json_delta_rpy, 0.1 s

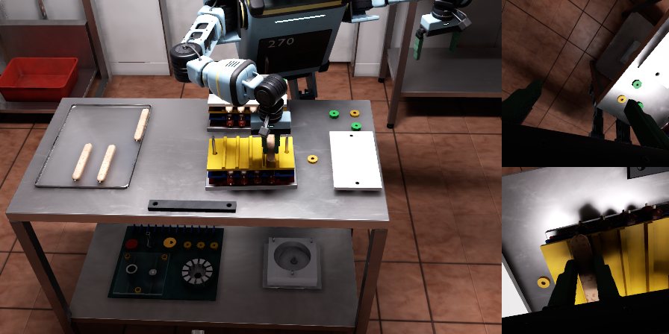R 595 -210 139, 0 0 -100, -22 -98 0, 23. L 453 343 292, 1 0 -100, 7 -100 0, 110. Base. Camera 1788 -500 1228, -71 14 -69, 22 98 -3

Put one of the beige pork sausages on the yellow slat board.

{"right": {"position": {"x": -0.5, "y": 0.2, "z": -8.4}, "grip": 0.19}}
